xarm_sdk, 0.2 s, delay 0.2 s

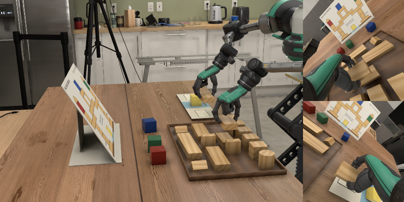R 449 -120 117, 1 0 -100, 100 0 1, 46, tips 15 16 124, 24 77 125, 7 77 125, -10 42 57, -22 42 51. L 451 209 108, 0 0 -100, -100 0 0, 46, tips 15 -16 124, 24 -77 125, 6 -77 125, -10 -41 57, -21 -41 52. Base. Camera 872 1543 580, -10 -96 -28, -99 11 -2
right.set_servo_cartesian([449.4, -120.1, 116.9, 179.6, -0.2, 89.8])
right.set_gripper_position(408)
right.move_thumb(14.9, 16.2, 124.3)
right.move_index(24.2, 77.0, 125.1)
right.move_middle(6.7, 77.4, 125.1)
right.move_ring(-10.0, 41.5, 56.7)
right.move_little(-21.6, 41.8, 51.3)
left.set_servo_cartesian([450.9, 208.8, 108.1, -179.8, -0.1, -89.8])
left.set_gripper_position(407)
left.move_thumb(15.2, -16.1, 124.4)
left.move_index(24.0, -77.1, 125.3)
left.move_middle(6.3, -77.1, 125.4)
left.move_ring(-9.9, -40.8, 57.3)
left.move_little(-21.5, -40.9, 51.6)
base.move(0.0, 0.0, 0.0)

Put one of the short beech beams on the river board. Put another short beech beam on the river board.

right.set_servo_cartesian([449.9, -219.5, 134.0, 179.8, -0.2, 89.8])
right.set_gripper_position(275)
right.move_thumb(15.4, 30.3, 122.3)
right.move_index(23.5, 69.6, 124.1)
right.move_middle(6.4, 69.6, 123.2)
right.move_ring(-10.4, 42.8, 56.0)
right.move_little(-21.2, 41.7, 51.3)
left.set_servo_cartesian([451.4, 105.0, 100.0, -179.8, -0.1, -90.3])
left.set_gripper_position(280)
left.move_thumb(16.1, -30.4, 122.4)
left.move_index(23.1, -70.3, 124.4)
left.move_middle(5.7, -69.8, 124.1)
left.move_ring(-9.9, -42.5, 56.0)
left.move_little(-21.4, -41.8, 50.7)
base.move(0.0, -0.2, 0.0)
